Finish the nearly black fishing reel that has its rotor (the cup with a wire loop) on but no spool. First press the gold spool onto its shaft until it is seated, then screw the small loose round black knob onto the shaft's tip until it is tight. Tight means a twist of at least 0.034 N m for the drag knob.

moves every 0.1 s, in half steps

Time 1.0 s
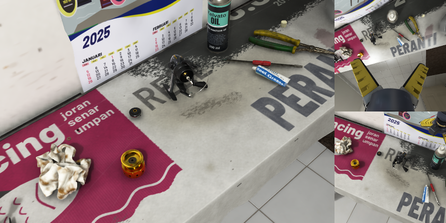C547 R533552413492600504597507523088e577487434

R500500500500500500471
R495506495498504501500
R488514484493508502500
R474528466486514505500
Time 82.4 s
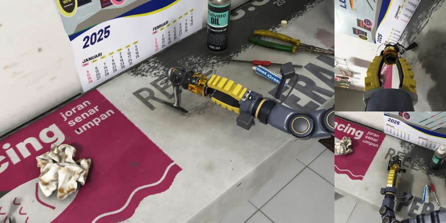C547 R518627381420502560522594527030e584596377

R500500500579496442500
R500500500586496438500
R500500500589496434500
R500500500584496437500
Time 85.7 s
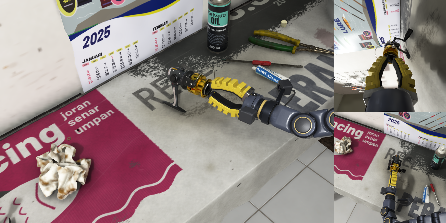C547 R519627380418501557485596476012e585595377

R500500500
R500500500498500501500
hold
R499500502502500501518
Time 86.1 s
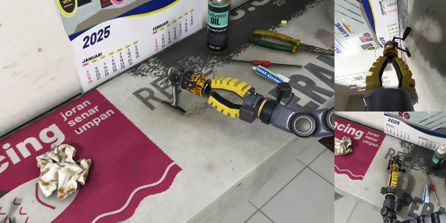C547 R518628380418502557484595473012e586595377

hold
hold
hold
hold
hold
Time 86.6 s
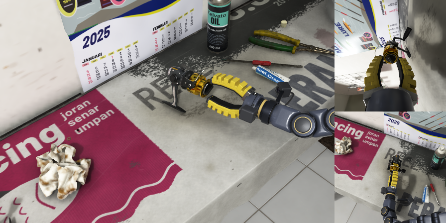C547 R518628380418501557483595474032e586595377

R500500500503500497500
R500500500525500482500
R500500500553500464500
R500500500573500449500
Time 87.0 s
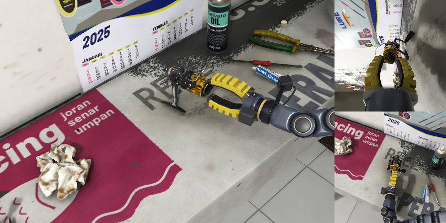C547 R518627381418501557497600494032e585595377

R501500498583498441500
R500500500588498438500
R500500500588500438500
R500500500588500438500
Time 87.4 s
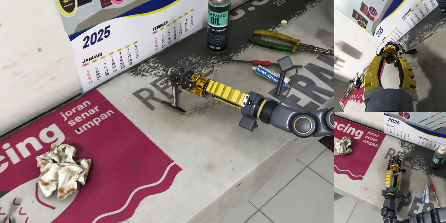C547 R518628381418501557538576553032e583594378

R500500500588498438500
R499498502588498438500
R500498500588500438500
R501500498579500444500
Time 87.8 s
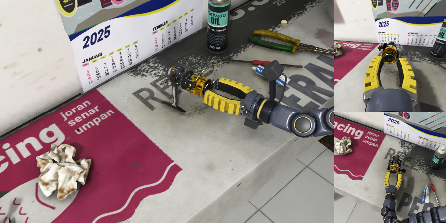C547 R519627381418502557557505582032e583594378

R500500500565498455500
R500500500538498473500
R500500500513500491500
hold
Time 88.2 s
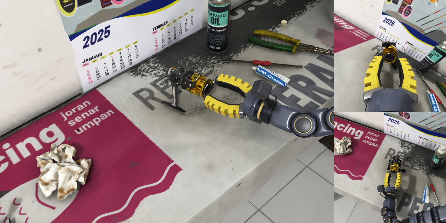C547 R519627380418502557553467578032e583594378

hold
hold
hold
Re512504493
hold
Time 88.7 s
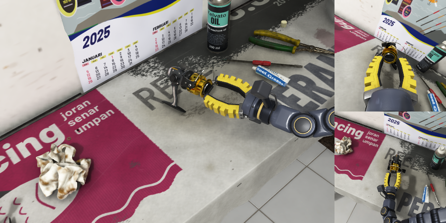C547 R519627380418501557554468578032e584594377

Re516508496
hold
Re517512498
hold
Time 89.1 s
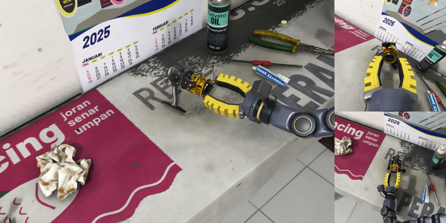C547 R519628380418502557554468578032e587596377

R498500499495504503500
R494500498488506505500e483504502
R494500500488506505500e477496502
R494498500490506506500e481496503
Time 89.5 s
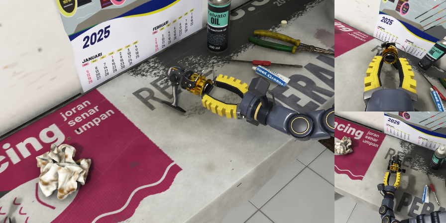C547 R518627380420503560558475578032e584597377

hold
R499500502498500501500
hold
hold
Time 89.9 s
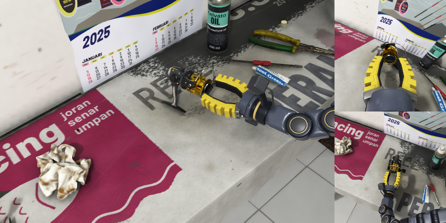C547 R517627381420503561558477578032e583596377

R500500500
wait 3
R500500500500502500487
hold
R500500500500500500500
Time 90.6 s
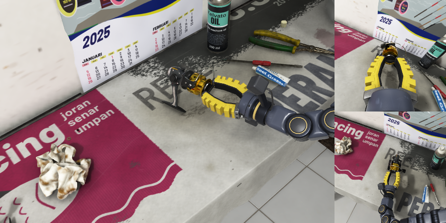C547 R517627381421503561559477577022e583597378

hold
hold
hold
R502500499500498500500
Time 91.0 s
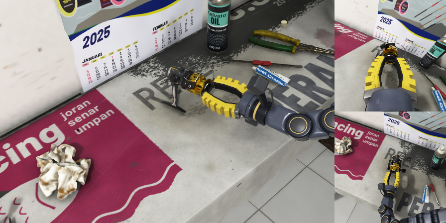C547 R517627381421503561559477578022e583597377

R504500499500496500500
R509500498500494500500
R511500499500492500500
R511500499500490500500
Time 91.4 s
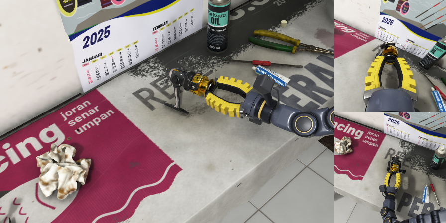C547 R519627380418503557554477581022e584593377

R510500501500490500500
R510498501500492500500
R508500502500494500500
R506500502
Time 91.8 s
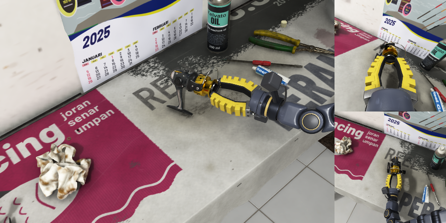C547 R521627380414503552550477584022e586589376

hold
hold
hold
R501500498473500516500
R501500498446502534500
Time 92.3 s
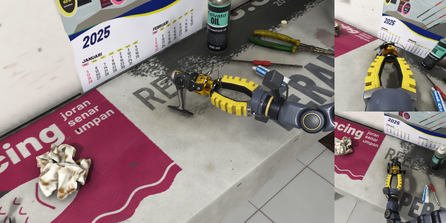C547 R521628380414504552551486585022e586589376

R502500499426504545500
R502500499417504551500
R502500499414504554500
R502500499413504556500
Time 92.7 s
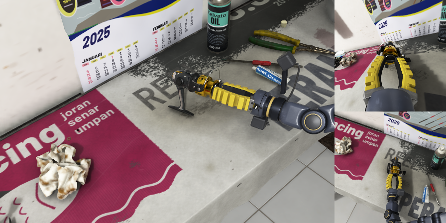C547 R522627380415503552546553572022e588590376

R500500500411504556500
R501500498412502554500
R502500499411504556500
R502500499414504554500e504504499
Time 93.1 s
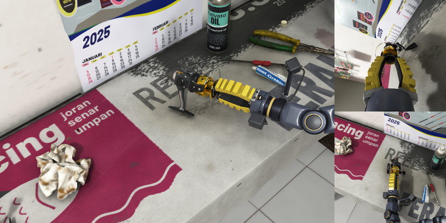C547 R522628380415503553515597518022e590592376

R500498500423504548500e496498499
R500498500436502541500e498498499
R500500500462502525500
hold
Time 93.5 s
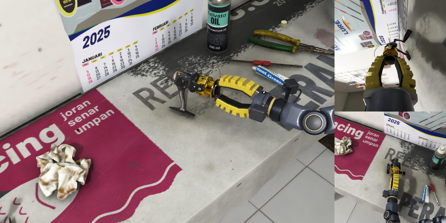C547 R522627380415503553486595473022e590592376

R500500500498500501500
hold
hold
R500500500501500498507
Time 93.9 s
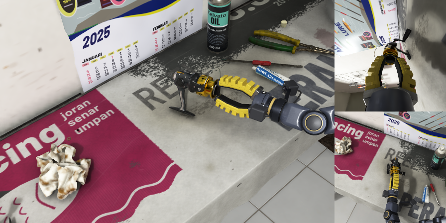C547 R522627380415503553485595472022e590592376

hold
hold
hold
hold
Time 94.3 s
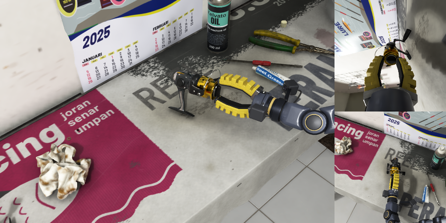C547 R522627380415503553486595472030e590591376

hold
R500500500505500497500
R500500500529498483500
R500500500557498465500
R500500500577496452500
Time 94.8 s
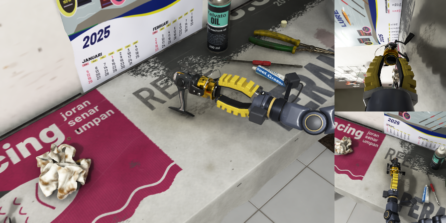C547 R522627380415503553499600493030e589591376

R501500498589496444500
R501500498594496442500
R500500500596496442500
R498498501596496442500
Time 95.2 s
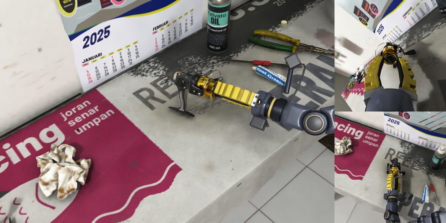C547 R522628380415503552537574557030e587590376

R500498500596496440500
R500500500596496440500
R500500500596496440500
R500500500596496442500
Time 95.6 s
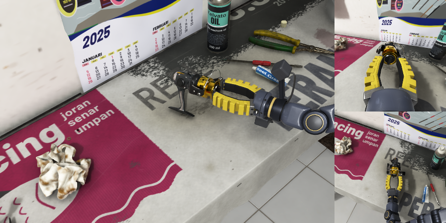C547 R522627380414504552552498586030e586589377

R498500499596496442500
R500500500598496441500
R501500498596496442500
R501500498586496448500
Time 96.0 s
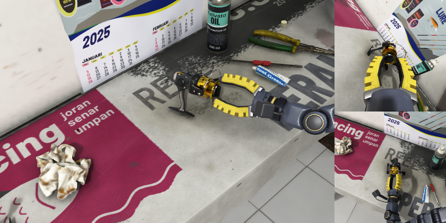C547 R522627380414503552532424557030e585589377

R500500500571496456500
R500500500541498476500
hold
R500500500502500499500
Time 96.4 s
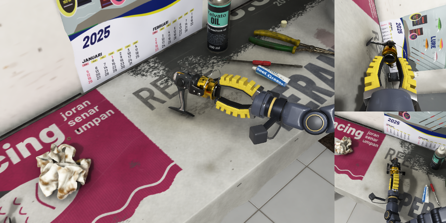C547 R522627380414503551514405529030e585589377

hold
hold
R498502499
R498504499
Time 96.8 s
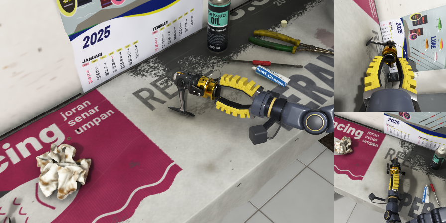C547 R522628379414503551513405528030e585589377

hold
hold
hold
R500500500500500500489
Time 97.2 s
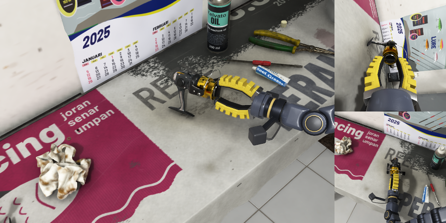C547 R522628380414503551513405528029e585590377

hold
hold
hold
hold
R502500501500500500497
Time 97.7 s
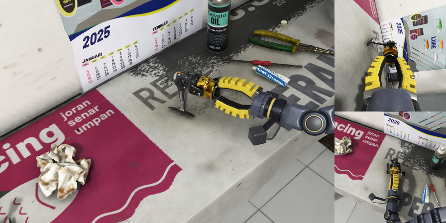C547 R522628380414503551513405528022e585590377

R502500501483500508500
R501500498456502526500
R501500498431504542500
R502500499414504552500
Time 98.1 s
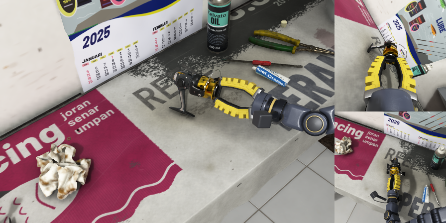C547 R522628379414503551533427560022e585590377

R502500499407502557500e507498496
R500500500404502558500
R502498499404504558500
R502498501403506557500
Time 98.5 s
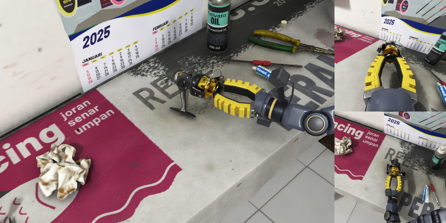C547 R523628379414504551551502586022e586590376

R500500500404504560500
R500500500404504560500
R502500499402504559500
R502500499402504559500e512504495
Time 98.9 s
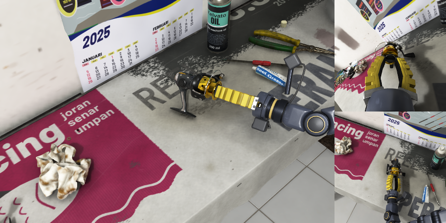C547 R523628379414503552536576554022e587590376

R501500498404504560500
R500498500404504560500
R500500500411504556500
R502500499422504548500
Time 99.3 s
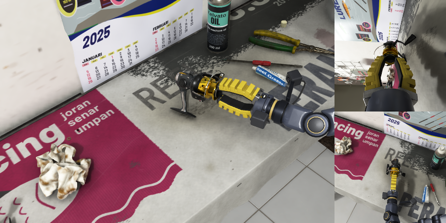C547 R523628379415503552497599490022e589591376

R502500501443502535500
R500500500473500516500
R500500500
R500500500500500500500
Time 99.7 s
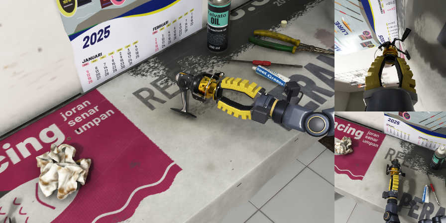C547 R523628379415503552486595472022e590591375

hold
hold
R500500500500500500518
hold
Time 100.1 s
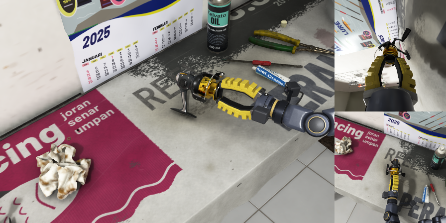C547 R523628379415503552486595472028e590592375

hold
hold
R500500500502500499500
R500500500522500487500
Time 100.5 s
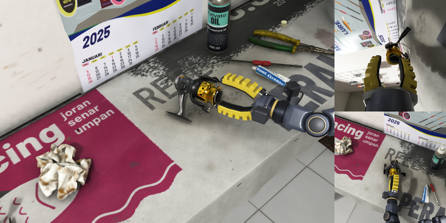C547 R523628379415503552487596474041e590592375

R500500500547498471500
R500500500569498458500
R502498499583498449500
R502498499589498444500
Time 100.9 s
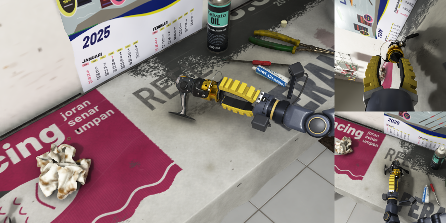C547 R523628379415503552520594527041e588591376

R502498499589496444500
R501500498589496444500
R500500500588498446500
R502500499581498451500
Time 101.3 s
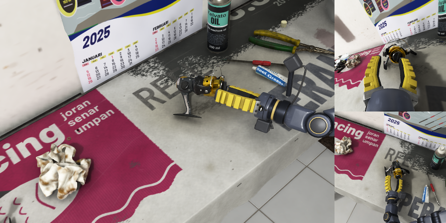C547 R524628378415503552548544576041e587590376

R502500499569498456500
R500500500544498472500
hold
hold
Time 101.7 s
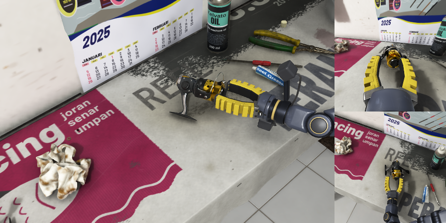C547 R524628378415503552552515584041e587590376

R502500501510498492493
R504502501525496484500
R508504502542494474500
R511504505559490464500
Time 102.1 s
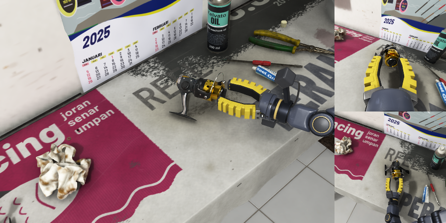C547 R525628379413504550549486586036e588589376

R509506504570488460500
R507506506575488459500
R506510508573490459500
R505508505568490462500
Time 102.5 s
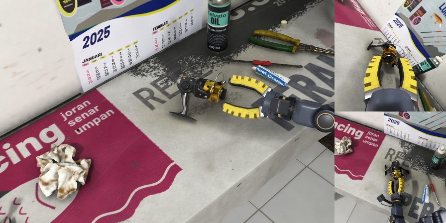C547 R527630380411505544529431566036e589587377

R501506502551492472500
R499504502534494482500
hold
R502502501505500497500
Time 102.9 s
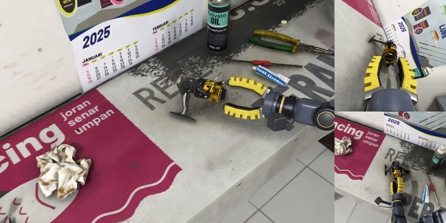C547 R527631380410506542518416551036e589586377

hold
R500500500
hold
R495500503
R493502504
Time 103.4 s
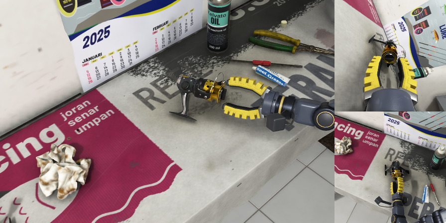C547 R526631381410506542518415550036e589586377

R490504506502500499500
R493504504
R495502503
hold
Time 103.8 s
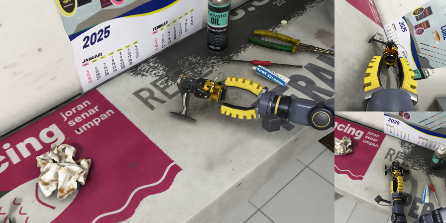C547 R525632381410507542517415549036e587587378

hold
hold
hold
R502500501
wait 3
R500500500500500500483
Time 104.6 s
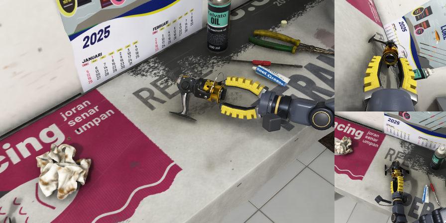C547 R525632382410507542517415549036e587587378

hold
hold
hold
R500500500
hold
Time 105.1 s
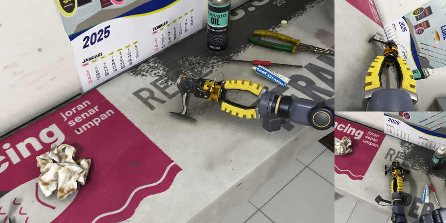C547 R525632382410507542517415549022e588587378

R500500500486502507500
R500498500460504519500
R500498500436504531500
R500498500422504538500
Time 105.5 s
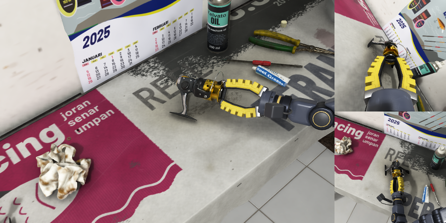C547 R525631382410507543528434570022e587587378

R501498498415506540500
R501498498413506542500e505500495
R502498501410506543500
R502498501410506545500
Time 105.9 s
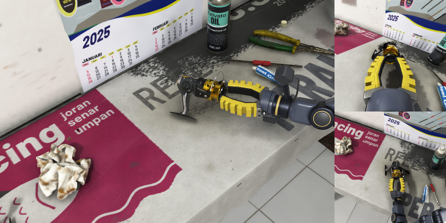C547 R525631381410507542542500591022e588586377

R500498500412506543500
R501500498410506543500
R501500498410506543500
R500500500410506543500
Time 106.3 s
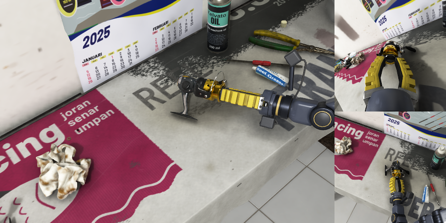C547 R525631381410506542535568565022e588587377

R499502502411506541500
R500502500411506541500
R500502500417506541500
R500504500426504537500
